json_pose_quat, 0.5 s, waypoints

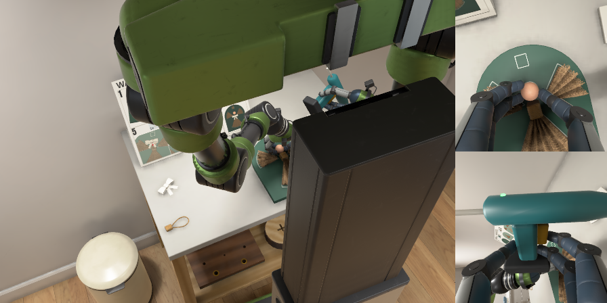R 462 -299 196, 73 57 -36, -11 -43 -90, 34, tips 0 -29 145, 12 31 146, -12 15 147. L 458 -143 39, 25 -8 -97, -30 -95 0, 21, tips 0 19 145, 12 -19 146, -12 -18 146. Base. Camera -429 303 1234, 61 -18 -77, -35 -94 -5
{"right": {"position": [0.462, -0.299, 0.196], "rotation": [0.467, -0.786, 0.255, -0.315], "gripper": 0.034, "thumb": [0.000, -0.029, 0.145], "index": [0.012, 0.031, 0.146], "middle": [-0.012, 0.015, 0.147]}, "left": {"position": [0.458, -0.143, 0.039], "rotation": [0.019, 0.980, -0.151, 0.130], "gripper": 0.021, "thumb": [0.000, 0.019, 0.145], "index": [0.012, -0.019, 0.146], "middle": [-0.012, -0.018, 0.146]}, "base": [0.000, 0.000, 0.000]}

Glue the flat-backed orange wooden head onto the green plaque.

{"right": {"rotation": [0.466, -0.787, 0.257, -0.314], "gripper": 0.019, "thumb": [0.000, -0.019, 0.143], "index": [0.012, 0.021, 0.145], "middle": [-0.012, 0.003, 0.142]}, "left": {"gripper": 0.026, "thumb": [0.000, 0.022, 0.145], "index": [0.012, -0.022, 0.146], "middle": [-0.012, -0.020, 0.146]}}
